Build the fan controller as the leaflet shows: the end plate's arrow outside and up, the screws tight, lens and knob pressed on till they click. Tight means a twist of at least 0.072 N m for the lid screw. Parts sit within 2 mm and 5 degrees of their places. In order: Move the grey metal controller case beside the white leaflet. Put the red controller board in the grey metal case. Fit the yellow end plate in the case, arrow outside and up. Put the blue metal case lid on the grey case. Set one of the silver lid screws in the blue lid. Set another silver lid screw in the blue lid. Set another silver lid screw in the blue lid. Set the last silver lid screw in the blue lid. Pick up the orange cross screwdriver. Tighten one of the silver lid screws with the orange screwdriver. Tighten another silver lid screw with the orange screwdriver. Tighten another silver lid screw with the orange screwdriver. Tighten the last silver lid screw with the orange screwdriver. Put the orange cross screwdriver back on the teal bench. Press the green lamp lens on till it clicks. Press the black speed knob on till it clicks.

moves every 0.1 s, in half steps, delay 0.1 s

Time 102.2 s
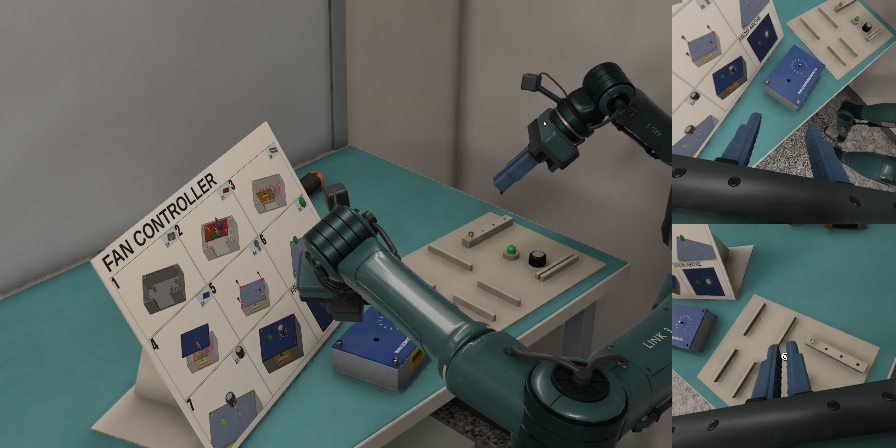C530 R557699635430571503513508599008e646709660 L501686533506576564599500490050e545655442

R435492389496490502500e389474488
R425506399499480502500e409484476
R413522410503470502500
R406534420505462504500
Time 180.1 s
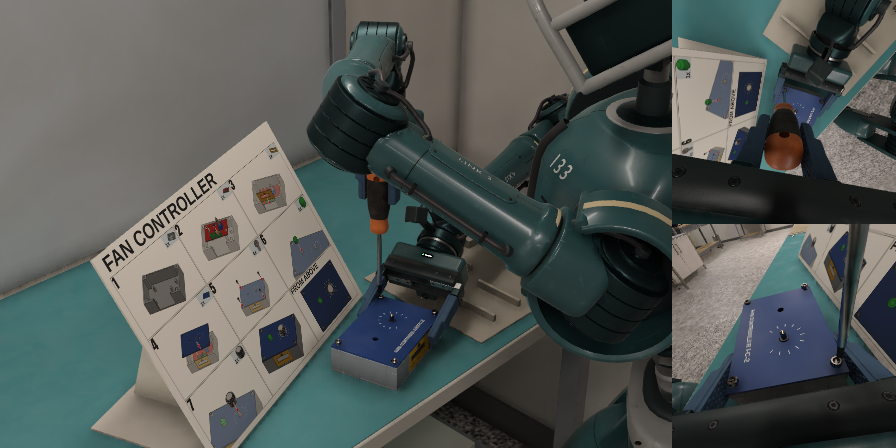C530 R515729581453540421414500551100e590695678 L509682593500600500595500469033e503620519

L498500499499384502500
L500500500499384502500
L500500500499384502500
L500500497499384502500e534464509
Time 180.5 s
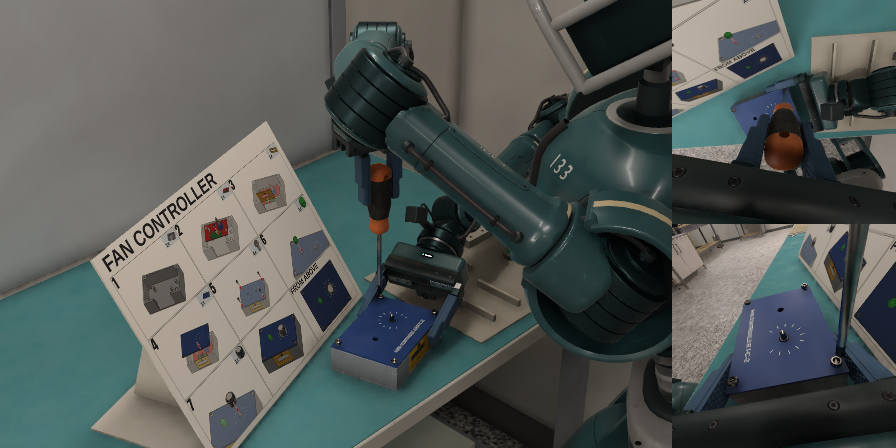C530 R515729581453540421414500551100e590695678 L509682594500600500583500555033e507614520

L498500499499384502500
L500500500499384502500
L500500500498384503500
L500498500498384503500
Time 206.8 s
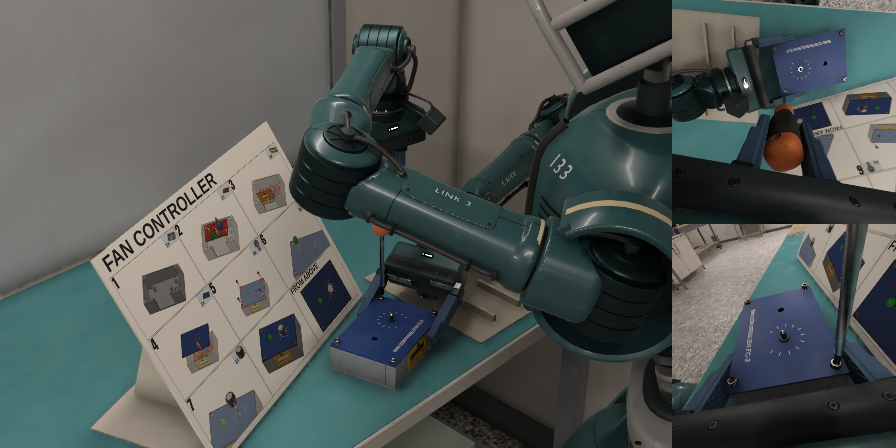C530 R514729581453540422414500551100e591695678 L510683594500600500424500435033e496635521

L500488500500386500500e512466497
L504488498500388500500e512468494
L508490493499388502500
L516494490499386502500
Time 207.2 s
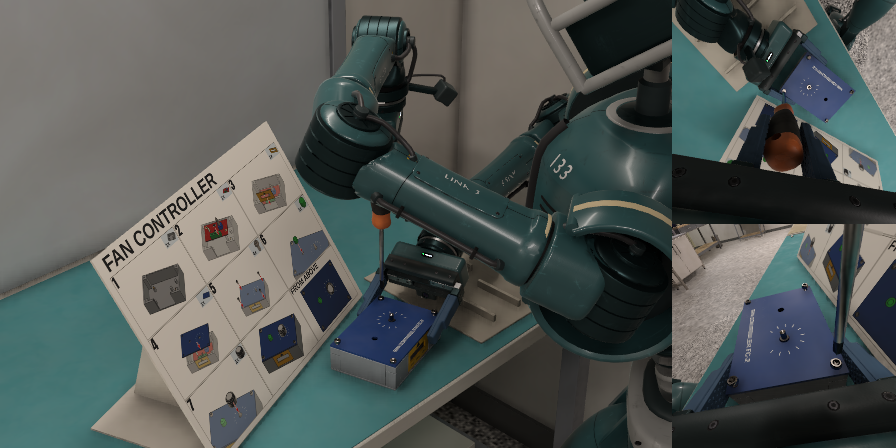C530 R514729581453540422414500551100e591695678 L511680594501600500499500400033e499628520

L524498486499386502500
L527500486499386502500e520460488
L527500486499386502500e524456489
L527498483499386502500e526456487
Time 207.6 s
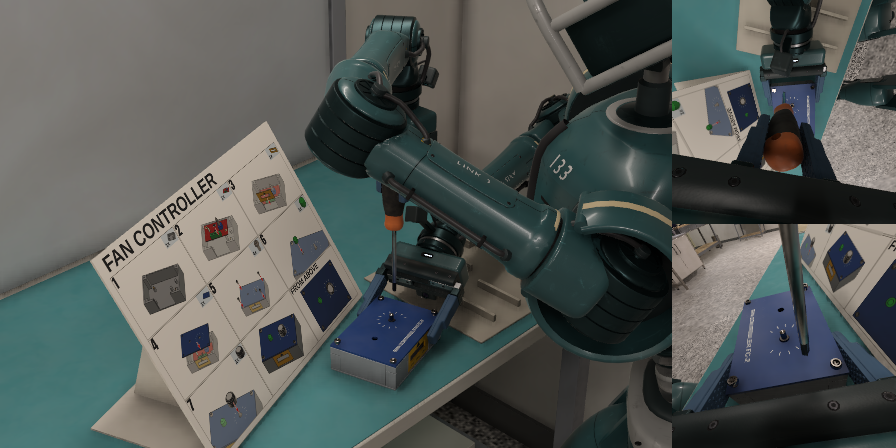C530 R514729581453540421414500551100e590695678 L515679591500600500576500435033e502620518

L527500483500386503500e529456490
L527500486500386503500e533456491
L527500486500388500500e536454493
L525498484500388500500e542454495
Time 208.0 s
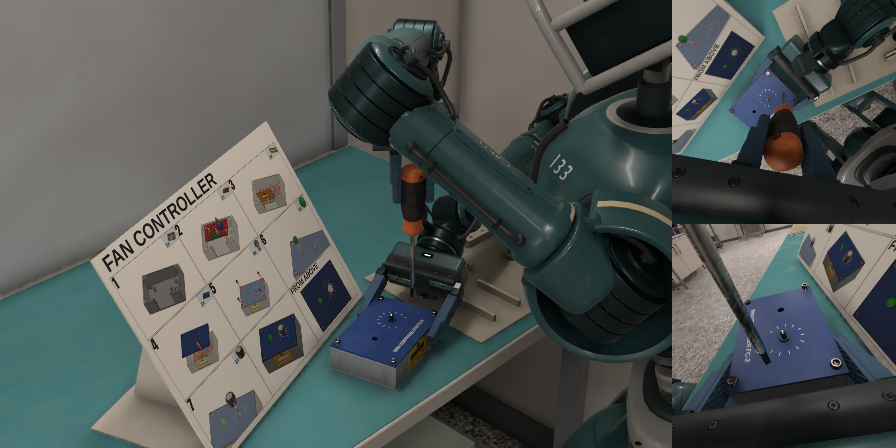C530 R514729581453540421414500551100e590695678 L521679588499600500598500517033e509610515

L525498484499386502500e547454496
L525500484499386502500e551456500
L520502488499388502500e554458502
L512506492499386502500e557462509
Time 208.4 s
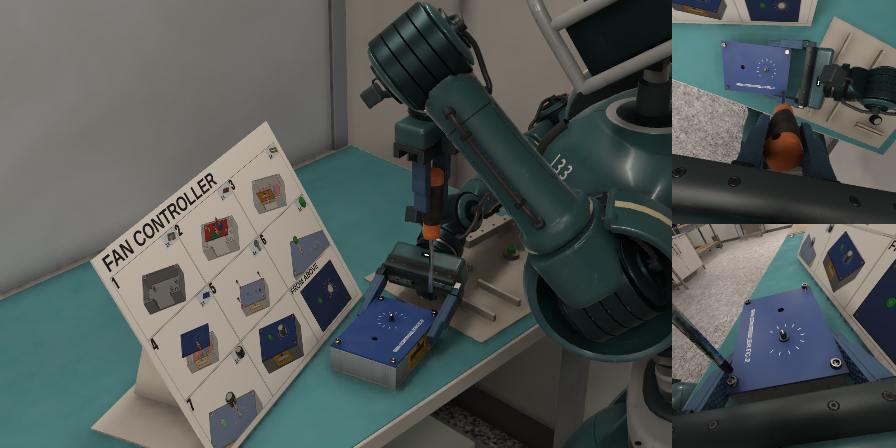C530 R514729581453540421414500551100e590695678 L527679584500600500550500587033e519600514

L504510495499386502500e556468514
L500510500499386502500e552474518
L500508500499396502500e533486513
L500504500502436501500e513496506
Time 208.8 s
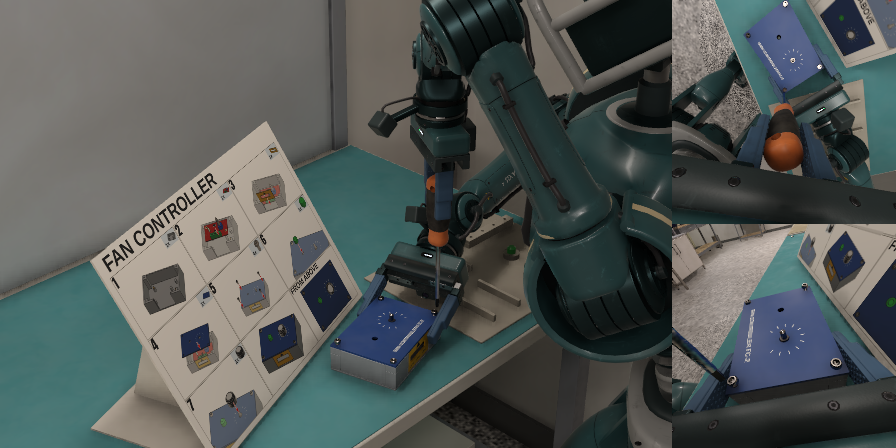C530 R514729581453540421414500551100e590695678 L529681583500600500465500594033e531593517

L498502499500480500500
hold
L500500500500500500500
hold
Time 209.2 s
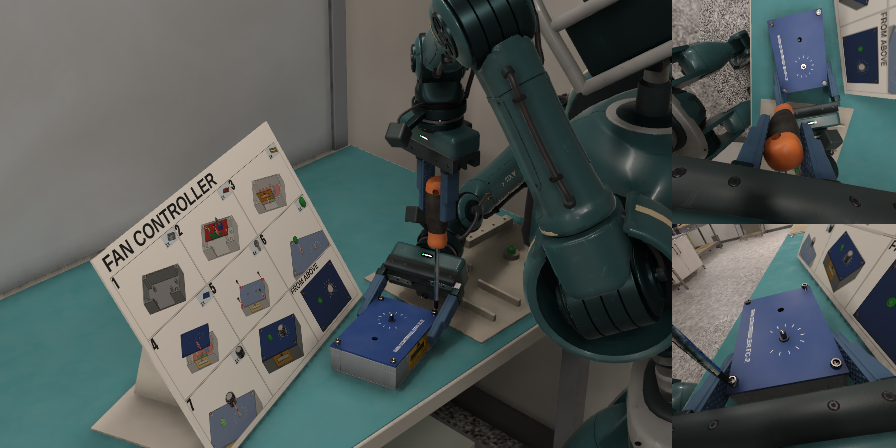C530 R514729581453540421414500551100e590695678 L529682583500600500440500580033e533592518

hold
L500500503497500500500
L502500504496500502500
L502500501
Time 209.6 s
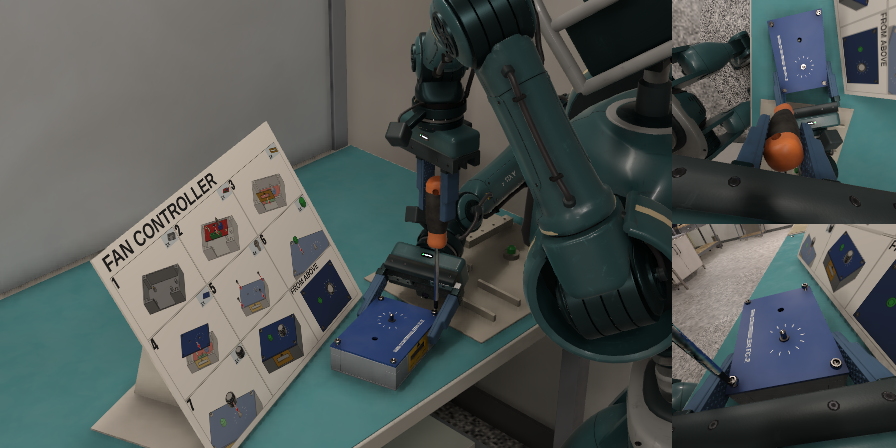C530 R514729581453540421414500551100e590695678 L529682584500600499440501580033e533592519

L498500499499500502500
L497502498
L498506499
L501508498
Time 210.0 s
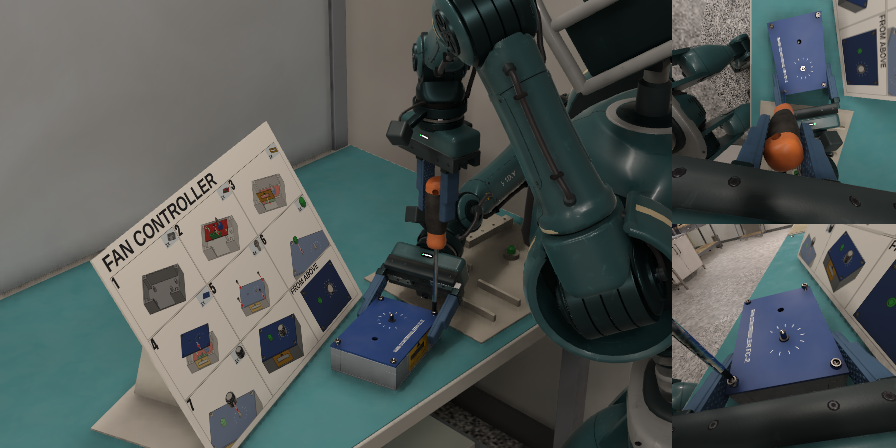C530 R514729581453540421414500551100e590695678 L528683584499600498440501580033e534592520

L500508500500508500500
L500506500500546500500
L500506500500588500500
L500506500500608497500
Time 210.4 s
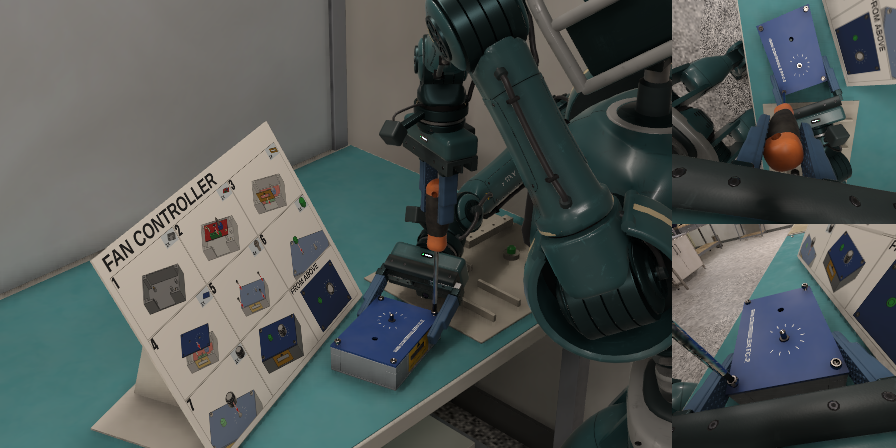C530 R515729581453540421414500551100e590695678 L529683584498600498461501592033e531593519

L499506502500610497500
L499506502501610498500
L499506502501612498500
L499504502502612497500
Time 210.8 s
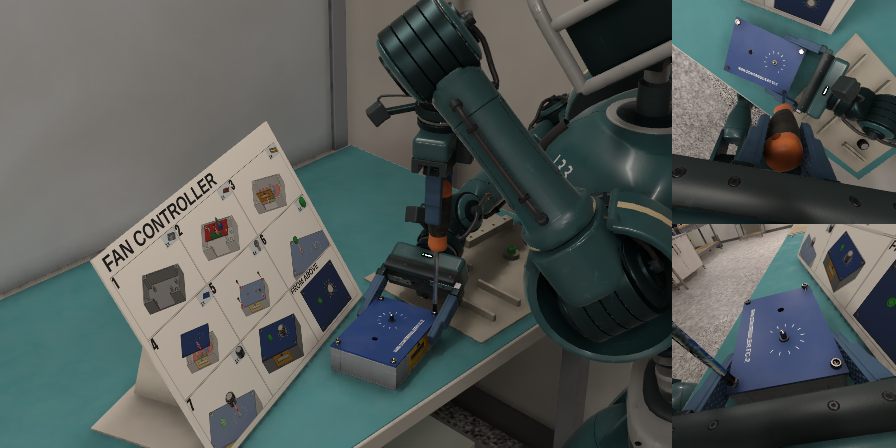C530 R515729581453540421414500551100e590695678 L529683584497600499543502590033e520600516

L500504503502612497500e458536489
L500504503504610498500
L502504501504610498500
L500504503504612498500
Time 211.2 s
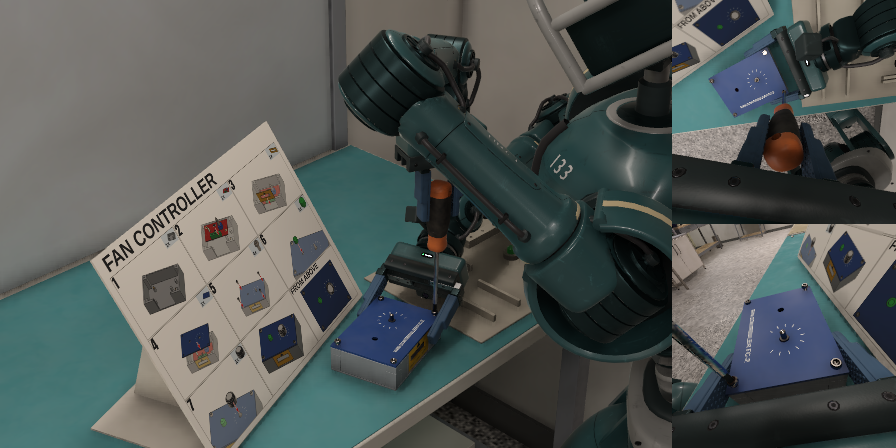C530 R515729581453540421414500551100e590695678 L529684584498600500596502528033e510608515

L502504504504612498500
L502504504504612495500e470542496
L500504503504612495500
L503504502504610495500
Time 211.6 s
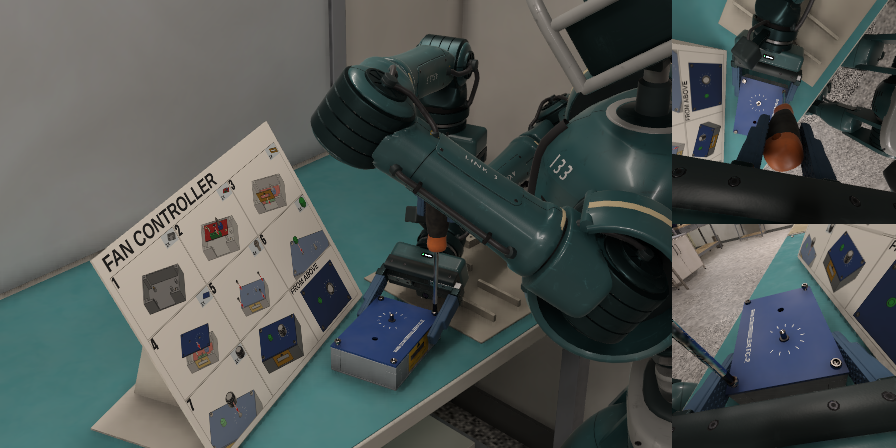C530 R515729581453540421414500551100e590695678 L529684584499600500584501446033e503617514

L503504502504610495500
L503504502505612494500e478540498
L502504501505610494500
L503504502504610495500
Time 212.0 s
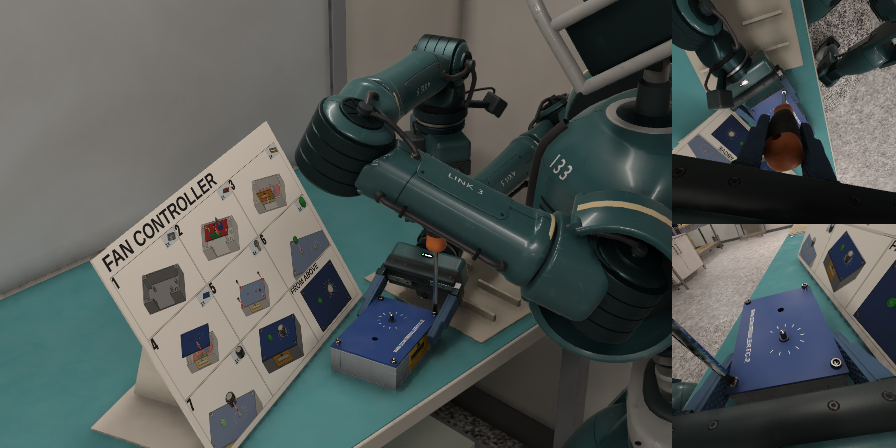C530 R515729581453540421414500551100e590695678 L529684583500600500516500401033e499625515

L503504502502612494500
L503504502502612494500e486536504
L502504501502612494500
L502504501502610494500
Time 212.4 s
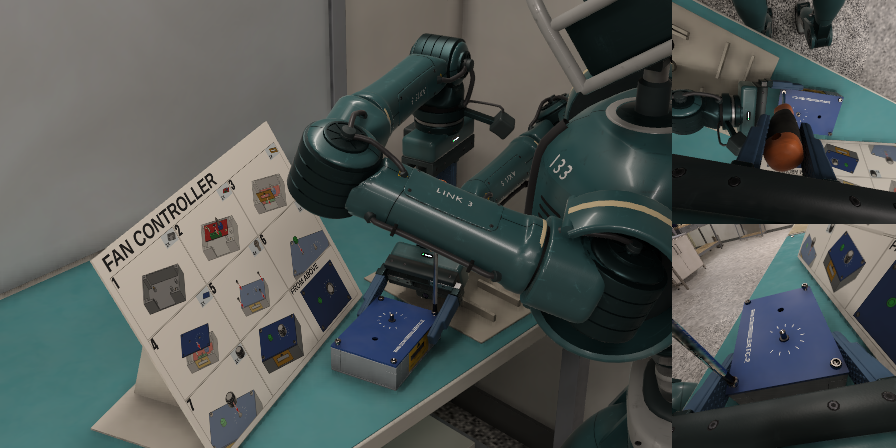C530 R515729581453540421414500551100e590695678 L529684583501600498437499422033e496632517

L502502501502602494500
L503502502501564496500
hold
L503502500502504497500
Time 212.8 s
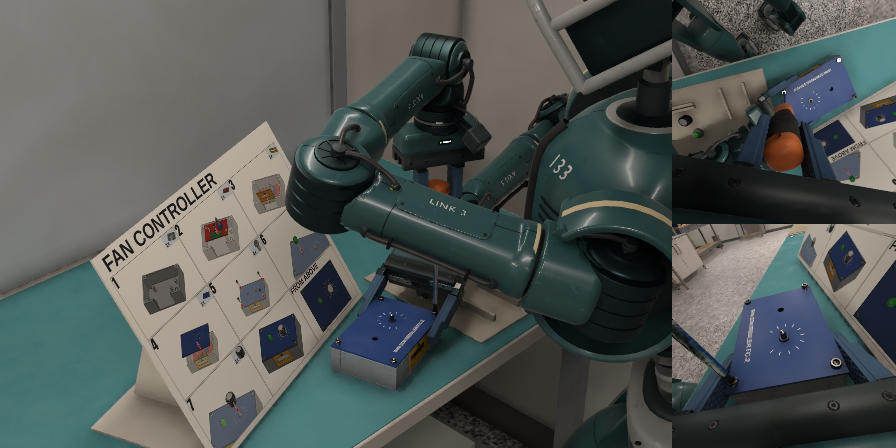C530 R515729581453540421414500551100e590695678 L528684583500600497404499471033e495638519

L503502500502502497500
hold
hold
L502496501
L502492501501492496500
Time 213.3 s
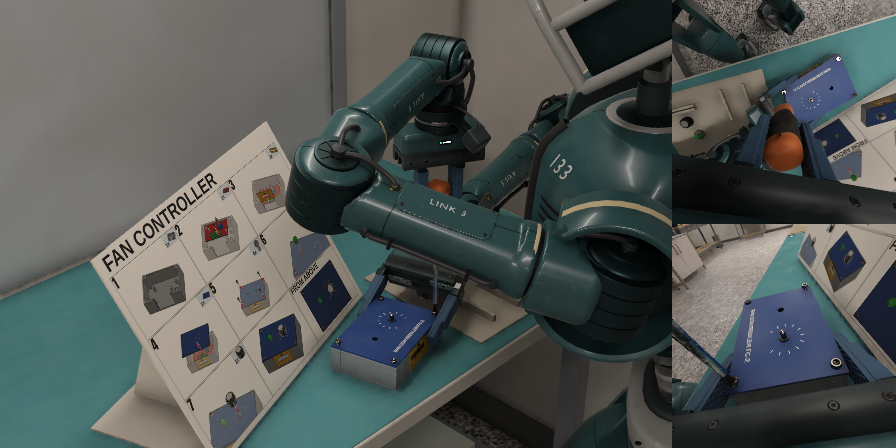C530 R515729581453540421414500551100e590695678 L528684583500600497404500471033e494638519

L503492502501450498500e503482492
L503496500500406500500e506470487
L501498498500388500500
L500500500502384501500
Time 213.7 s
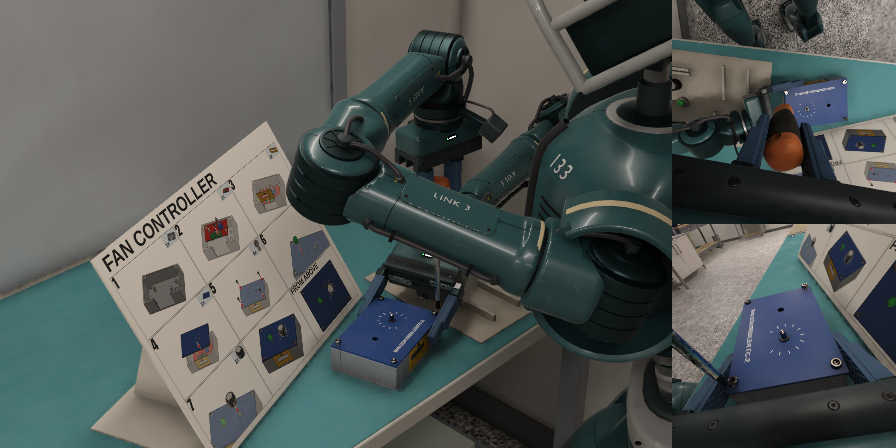C530 R515729581453540421414500551100e590695678 L529683583503600499429501430033e495635517

L502500501500384503500e512464489
L502498501499384502500
L499500502500384500500
L499500502500384500500e517462491
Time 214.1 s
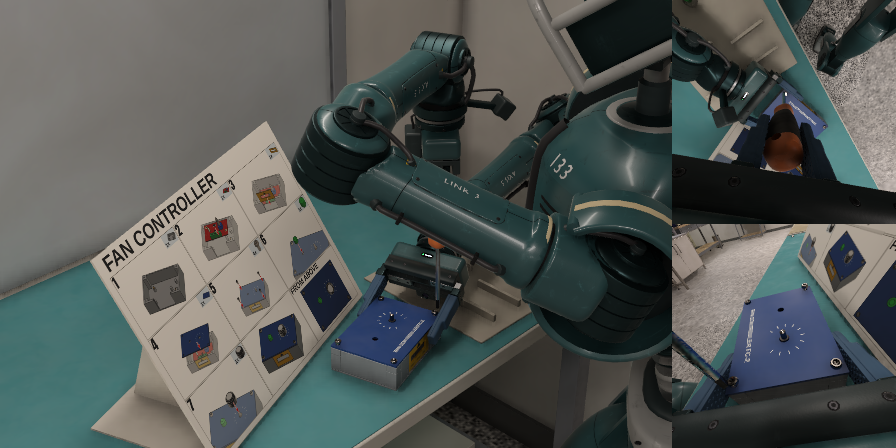C530 R515729581453540421414500551100e590695678 L529683584502600501510501401033e498628515

L500500500499386502500
L500500500499384502500
L500500500500384503500e527456496
L497498500500384503500
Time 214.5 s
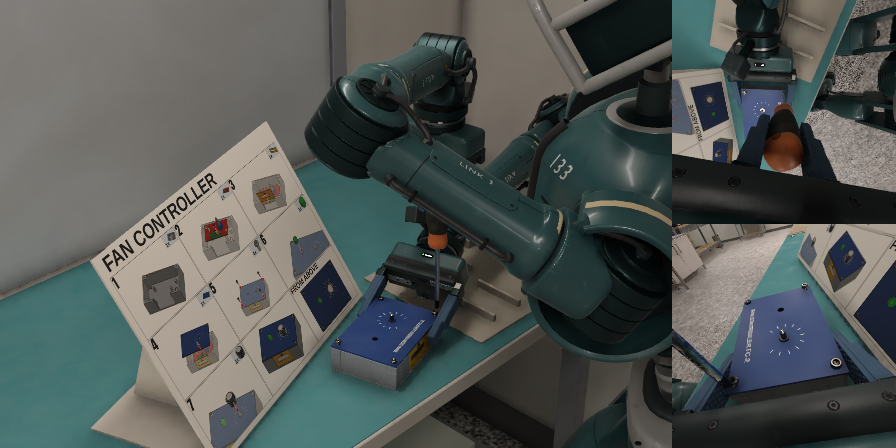C530 R515729581453540421414500551100e590695678 L529683584501600502584501445033e502619514

L497498500499384502500
L499500502500384500500e536456503
L500500500500384503500
L500498497500384503500
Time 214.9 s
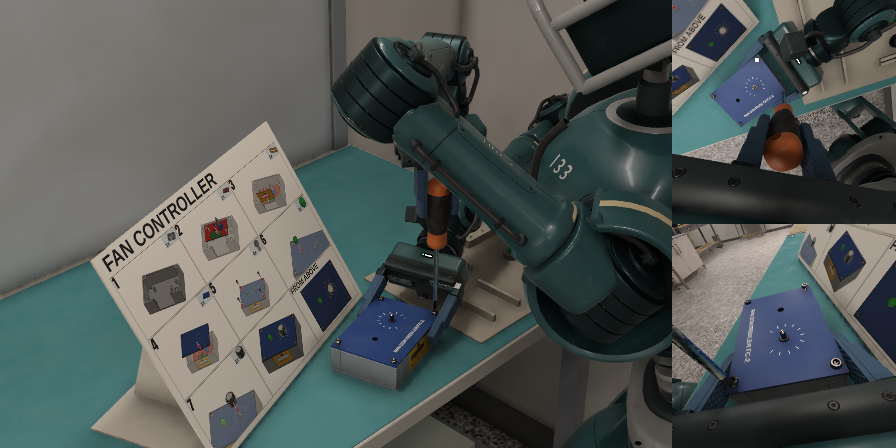C530 R515729581453540421414500551100e590695678 L529683584498600502595501531033e509610514

L498500499499384502500
L498500499499384502500e550460511
L498498499499386502500
L500500497499386502500
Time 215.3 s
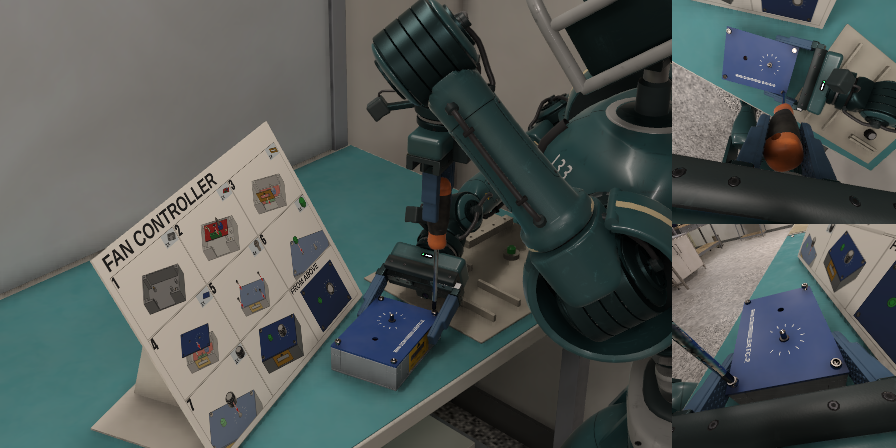C530 R515729581453540421414500551100e590695678 L528683584497600500535501594033e519600516

L500500497499384502500
L498500499500392503500
L500504500500434503500
L501510498500486500500
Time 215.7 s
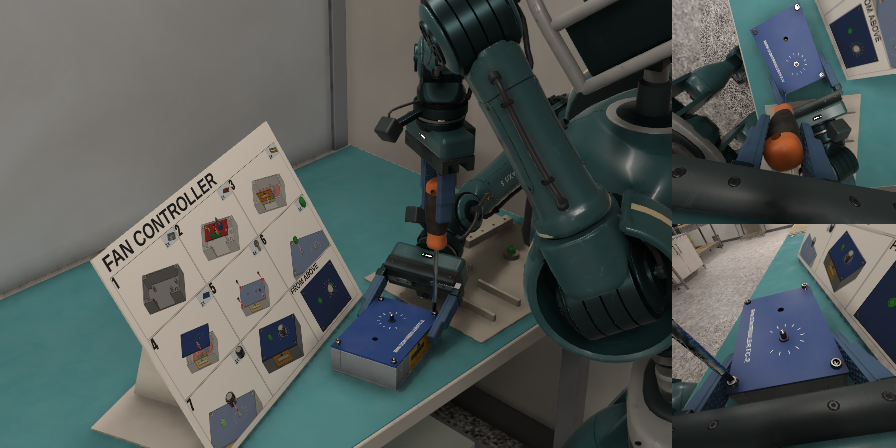C530 R515729581453540421414500551100e590695678 L528683584498600498456501590033e530594519

L500508500500546500500
L499506502500594497500e459522490
L499506502500614497500
L500506500501620498500
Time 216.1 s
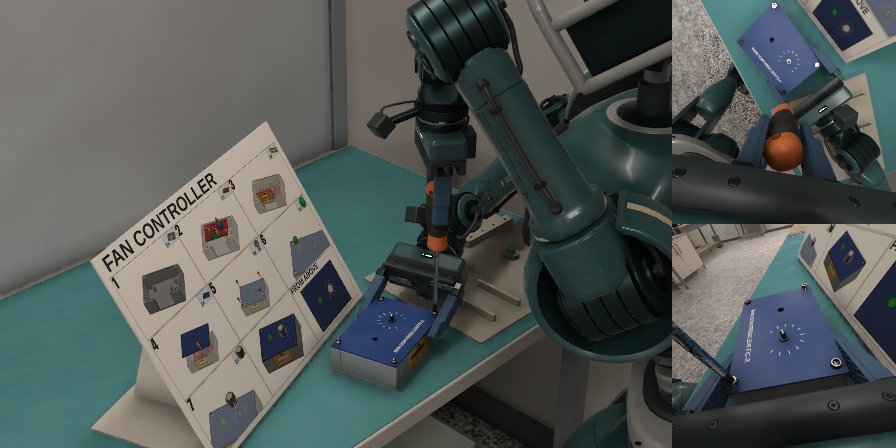C530 R515729581453540421414500551100e590695678 L529684584498600498498502600033e527596518

L500506500501620498500
L499506502502618497500
L499504502502618497500
L500504503504618498500e456540491
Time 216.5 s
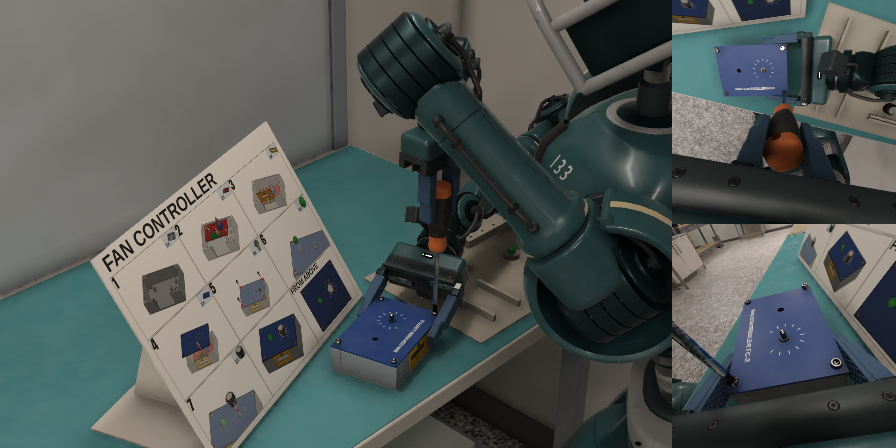C530 R515729581453540421414500551100e590695678 L529684584498600500577502564033e515604515

L500504503504618498500
L502504504504618498500
L500504503504620495500
L500504503504618495500e467546494
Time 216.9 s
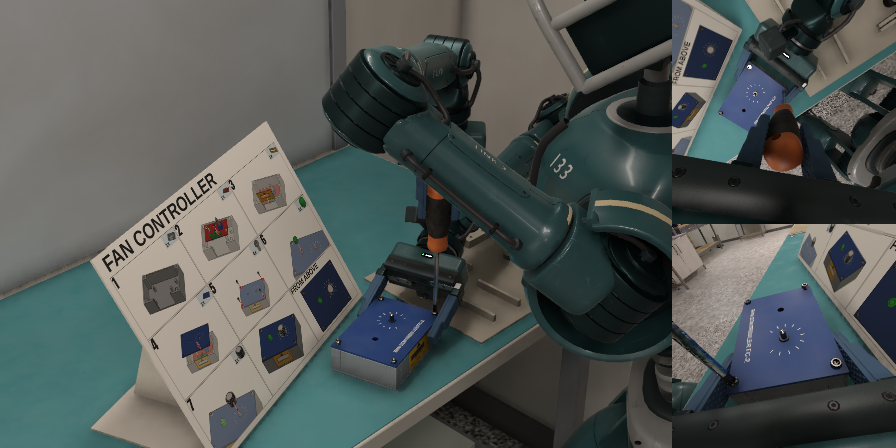C530 R515729581453540421414500551100e590695678 L529684584498600500598502480033e506613515

L502504504504618495500
L503504502504620495500
L502504501505620494500e475546496
L502504501505618494500
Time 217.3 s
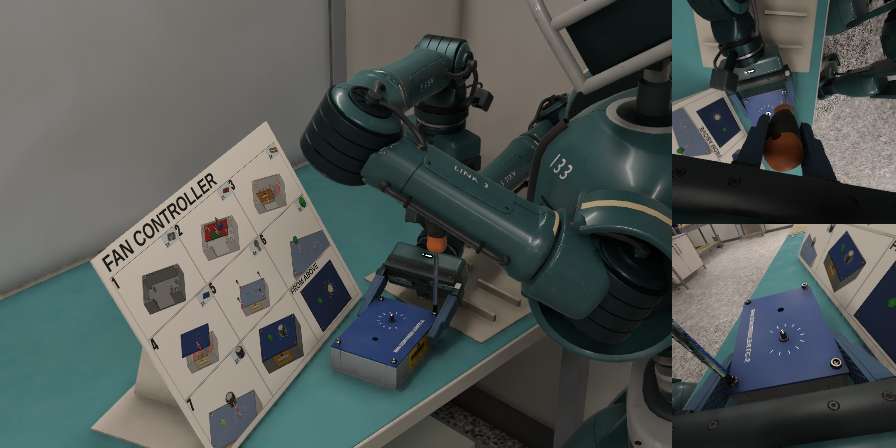C530 R515729581453540421414500551100e590695678 L529684583500600500546500411033e500622515

L503504502504618495500
L503504502504620495500
L502504501502620494500e483540505
L500504503502618494500
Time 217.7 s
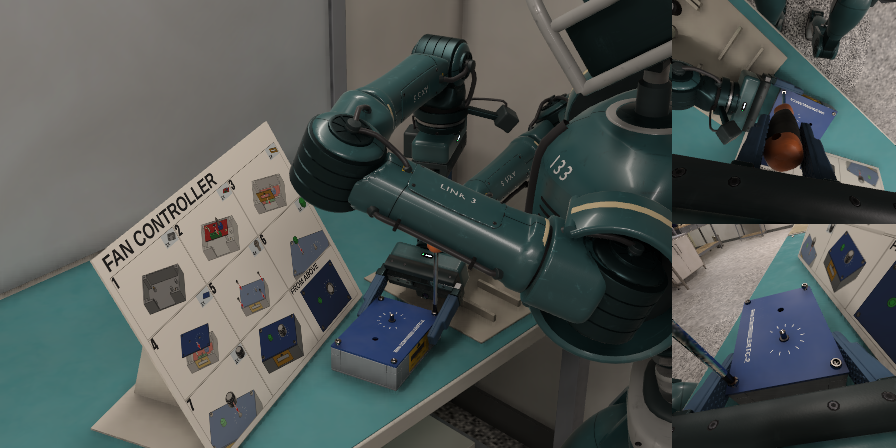C530 R515729581453540421414500551100e590695678 L529684583500600499460499409033e497630516

L502504501502618494500
L502504501502612494500
L502504501502570494500e494520501
L502502501501524496500
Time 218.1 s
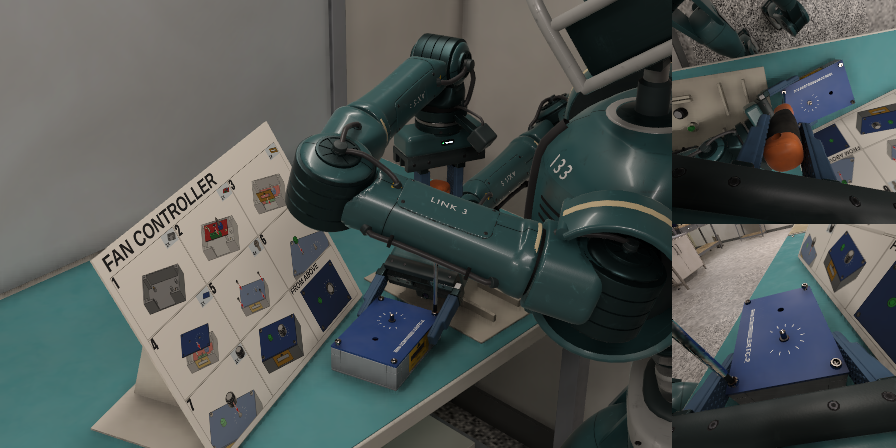C530 R515729581453540421414500551100e590695678 L529684583500600497406499467033e495637518

hold
hold
L502496501
L502492501502492497500
L504492501502452497500
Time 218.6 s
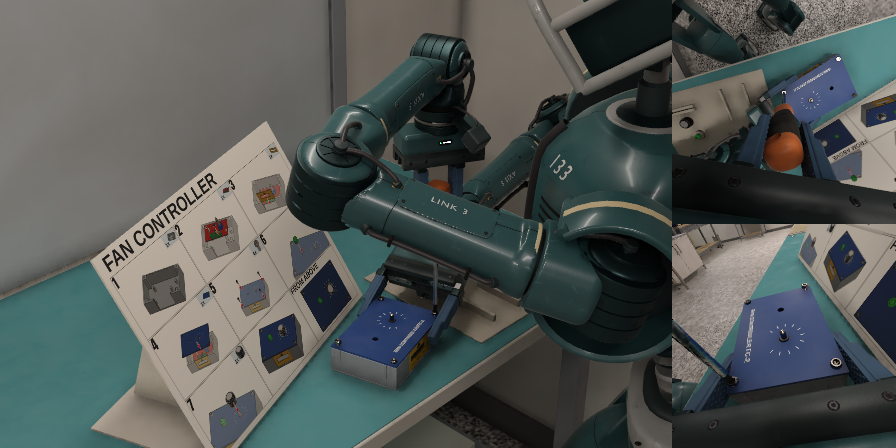C530 R515729581453540421414500551100e590695678 L528684583500600497404500471033e495637519

L502496501500408500500
L500500500499388502500
L500498500502384501500e510464485
L500500500502384501500
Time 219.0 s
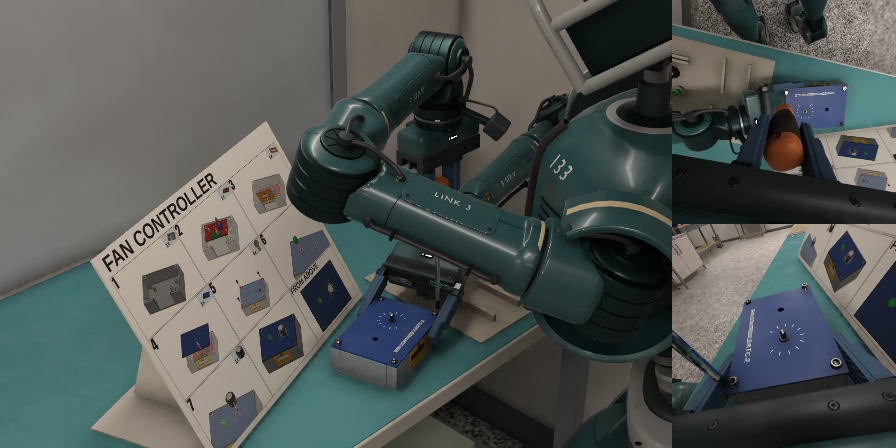C530 R515729581453540421414500551100e590695678 L529683584503600499437501423033e496634517

L500500500500384500500
L499500502499384502500e516462492
L499498502499384502500
L502498501499384502500
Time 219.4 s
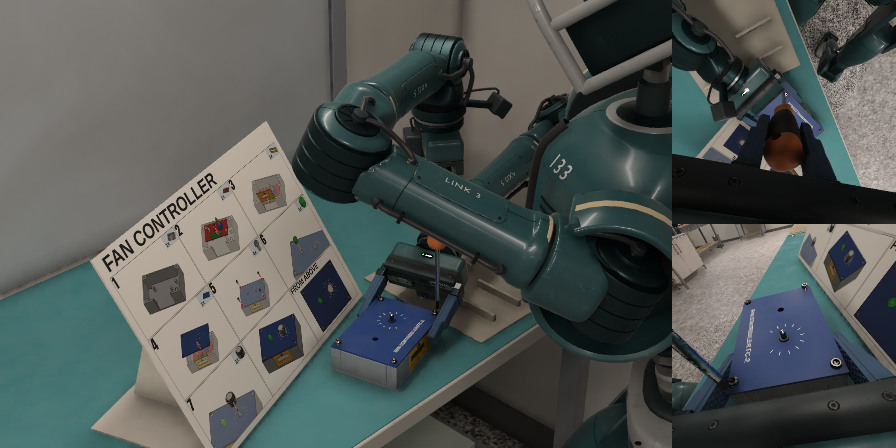C530 R515729581454540421414500551100e590695678 L529683584502600502521501402033e499625514

L500500500500384500500e524458496
L500500500502384501500
L498500499500384503500
L497500500499384502500
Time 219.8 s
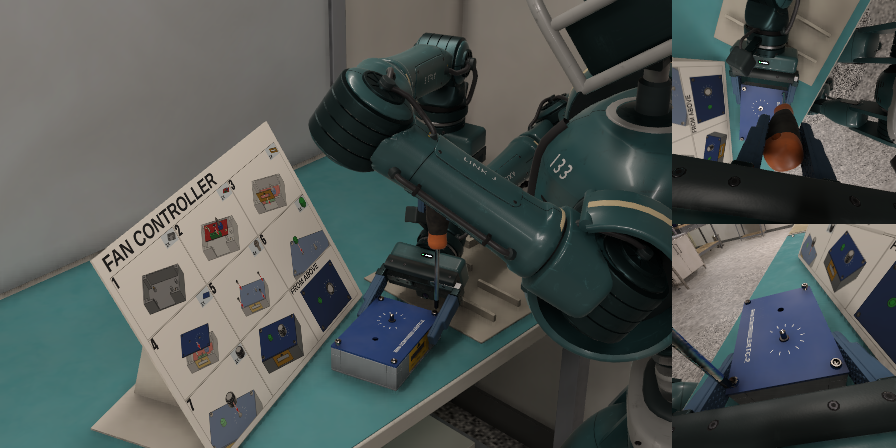C530 R515729581454540421414500551100e590695678 L529683584500600503589501455033e504616513

L497500500499384502500e537456504
L500498500499384502500
L500498500500384503500
L498500499500384503500e547458509
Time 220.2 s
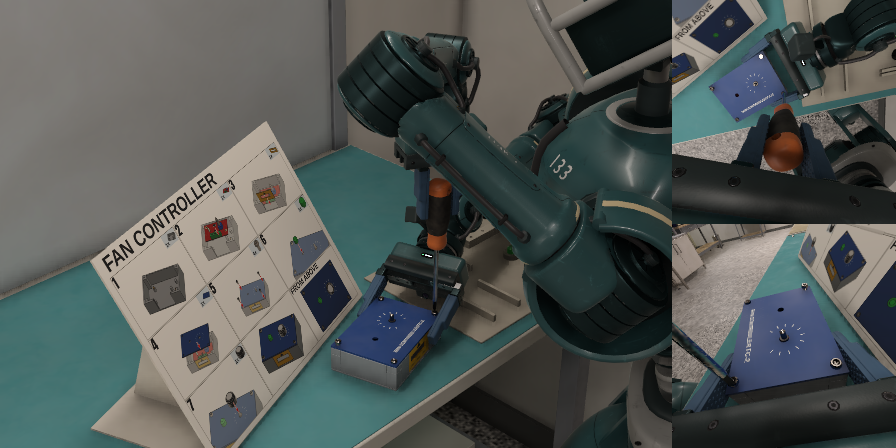C530 R515729581453540421414500551100e590695678 L529683584498600501591501541033e511607514

L498500499499384502500
L498498499499384502500
L500500497499384502500
L500500497500386503500e557466515
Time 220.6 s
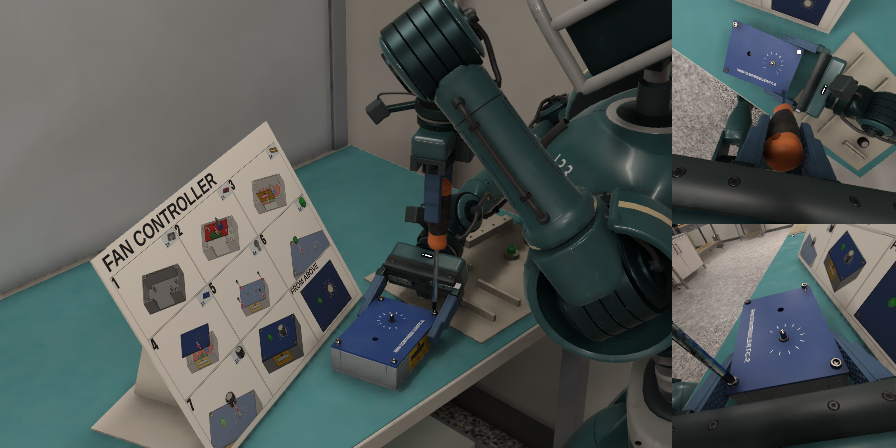C530 R515729581453540421414500551100e590695678 L528683584497600499524501597033e522598517

L498500499500392503500
L500504500500434500500
L500510500500486500500
L500508500500546500500
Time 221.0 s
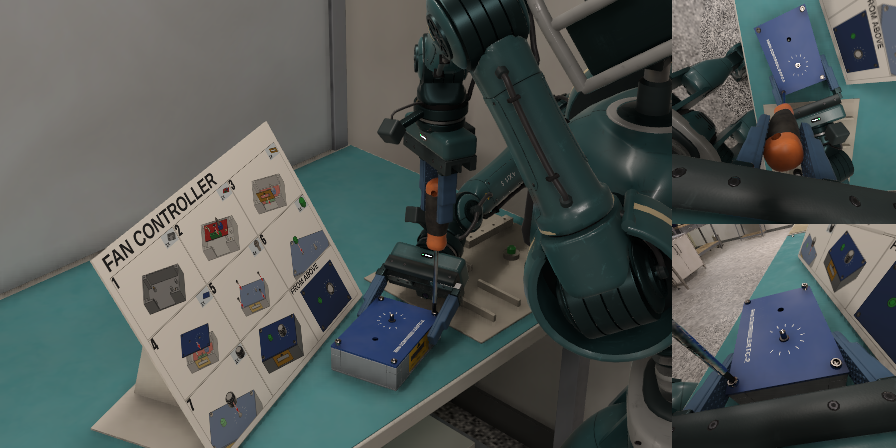C530 R515729581453540421414500551100e590695678 L528683584498600498454501589033e532593519

L500508500501594498500
L499506502501616498500
L499506502501618498500
L499506502501618498500e450536486
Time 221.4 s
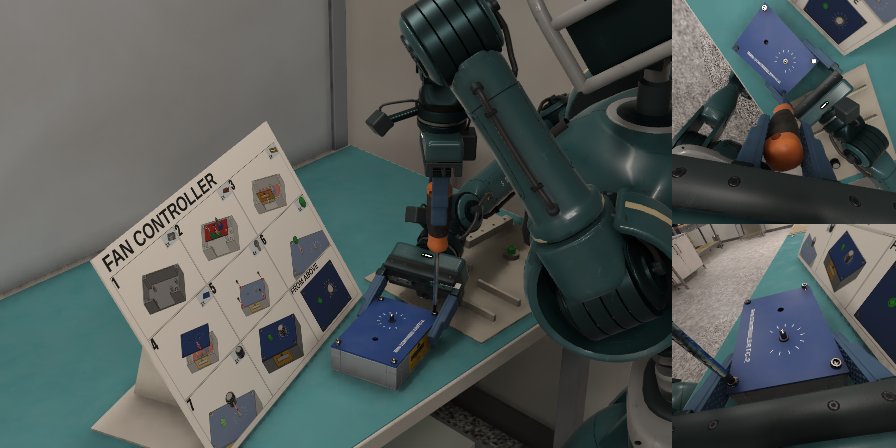C530 R515729581453540421414500551100e590695678 L529684584497600499509502600033e524597518

L499506502502620497500
L500506503502618497500
L500504503504620498500
L500504503504620498500e459542490
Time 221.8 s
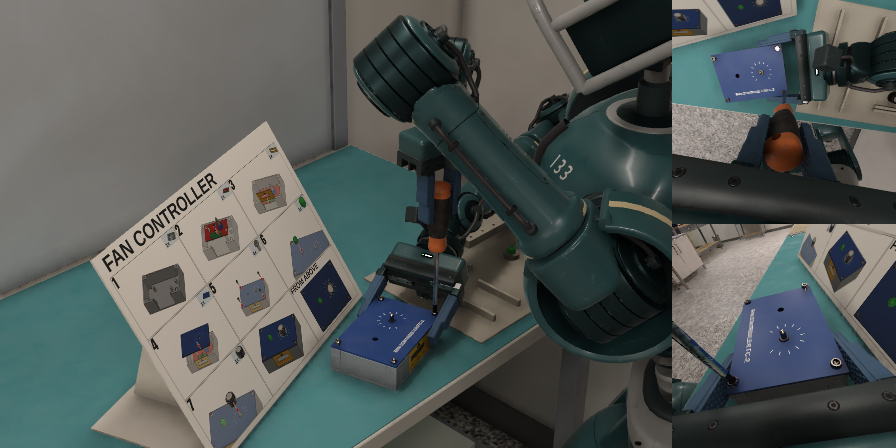C530 R515729581453540421414500551100e590695678 L529684584498600500583502555033e513606515

L500504503504618498500
L500504503505618497500
L500504503504618495500
L502504504504618495500e471544498
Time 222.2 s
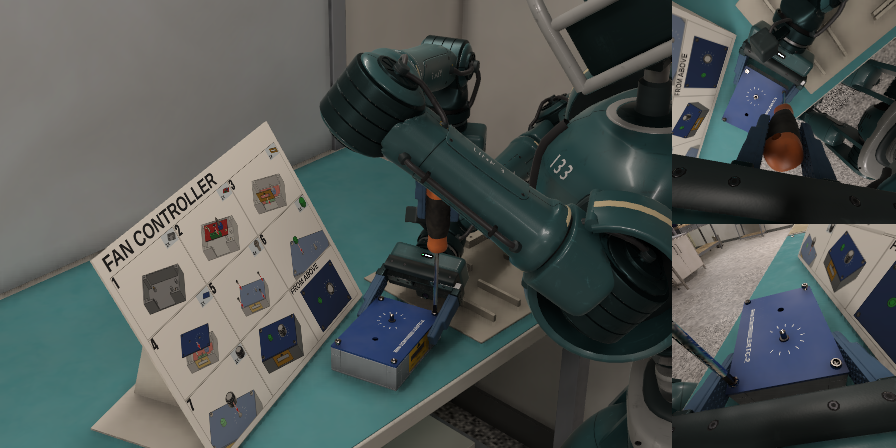C530 R515729581453540421414500551100e590695678 L529684583499600501595501470033e505615514

L503504502504620495500
L503504502504620495500
L502504501505618494500
L502504501505618494500e480542499
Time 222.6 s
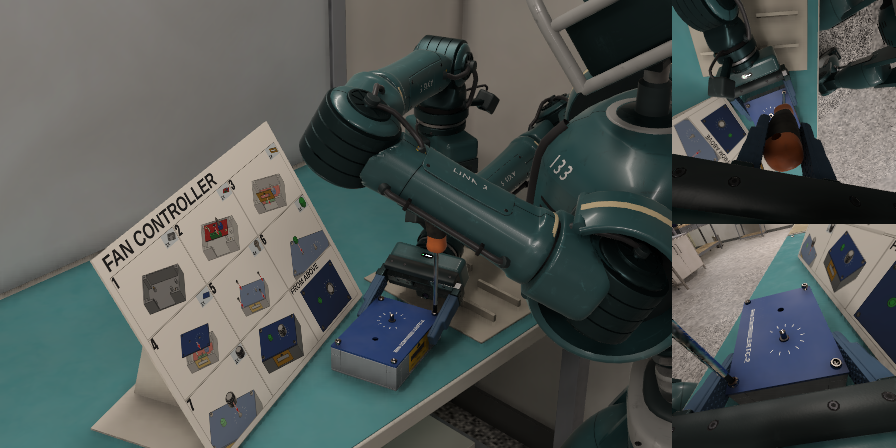C530 R515729581453540421414500551100e590695678 L529684583500600500536500407033e500624515

L503504502504618495500
L502504504502620494500
L500504503502620494500
L502504501502618494500e489532504
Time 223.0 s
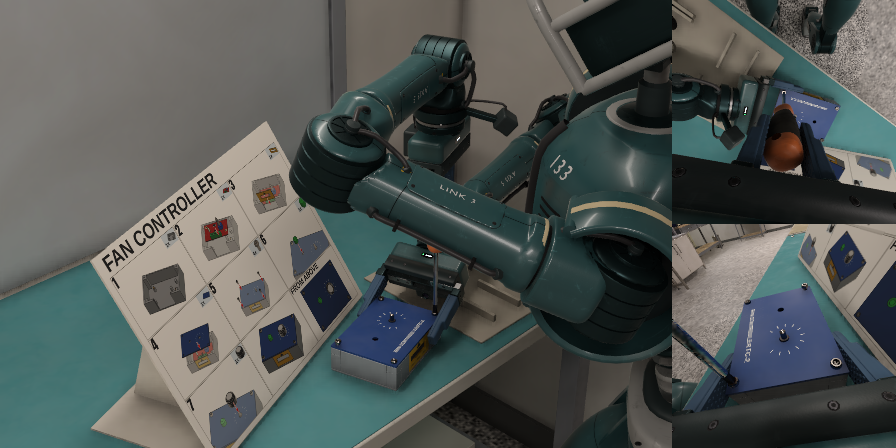C530 R515729581453540421414500551100e590695678 L529684583501600498449499414033e496632517

L502504501502610494500
L502504501502568494500
L502504501502524497500
L503504502502506497500
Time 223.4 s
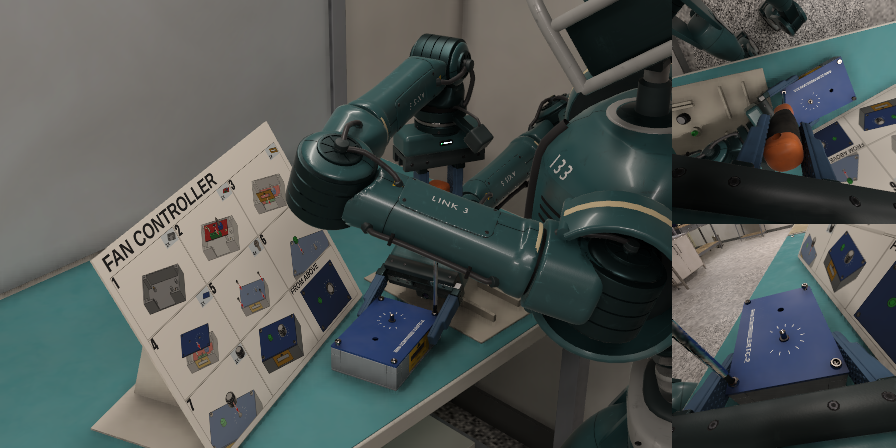C530 R515729581453540421414500551100e590695678 L528684583500600497405500469033e495637518

hold
L502502501
L502496501
L502492501502492497500
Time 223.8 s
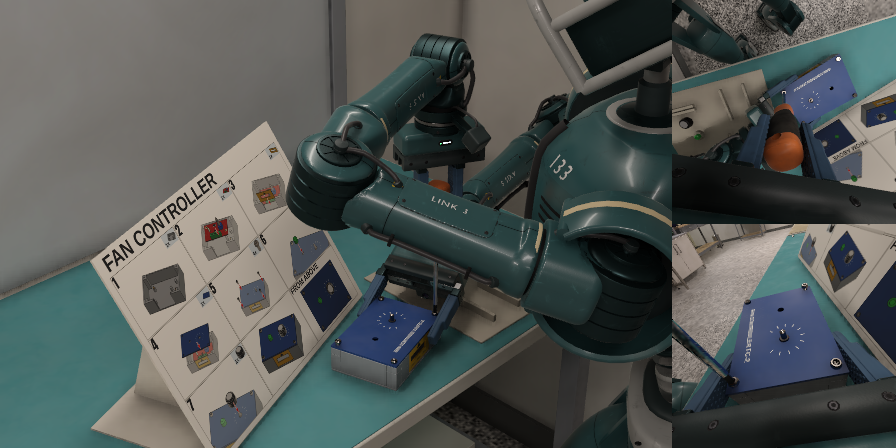C530 R515729581453540421414500551100e590695678 L528684583500600497404499471033e495637518

L503492502501450498500
L502496501501408498500
L500498500500390500500e507470485
L501500498499384502500
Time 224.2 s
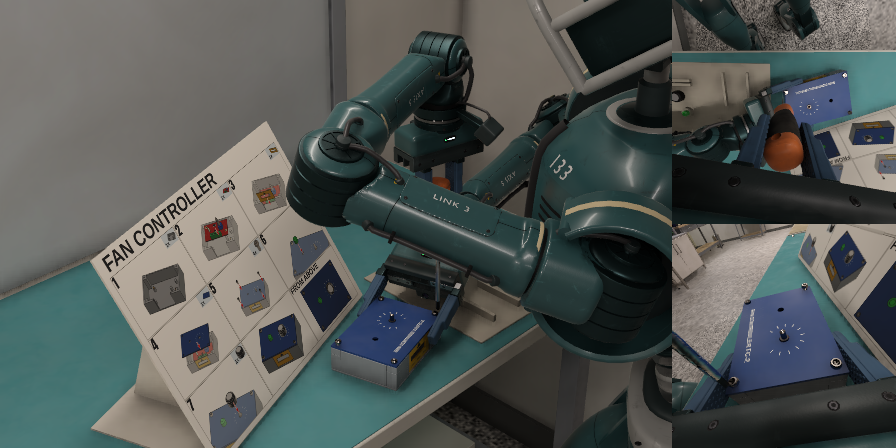C530 R515729581453540421414500551100e590695678 L529683584503600499421501439033e495635517

L500500500500384503500
L499500502500384503500e513464490
L499500502500384500500
L502500501500384500500
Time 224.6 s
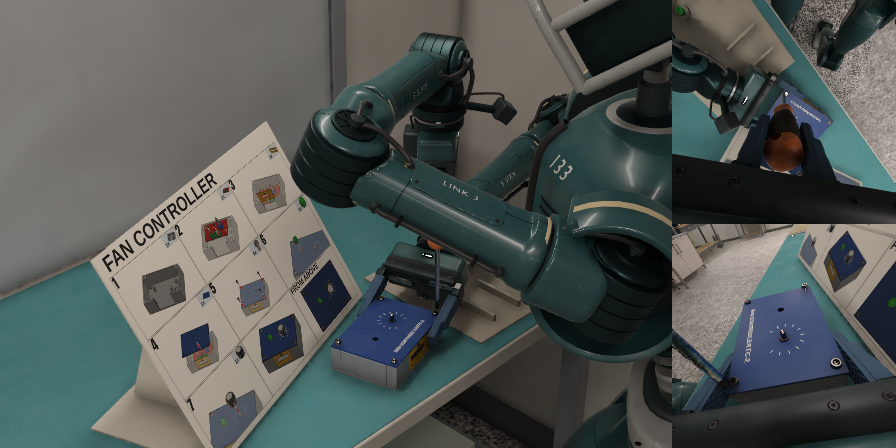C530 R515729581454540421414500551100e590695678 L529683584502600501499501400033e498627515

L500498500499384502500e522456495
L500498500499386502500
L500500500500384503500
L497500500500384503500e531456499
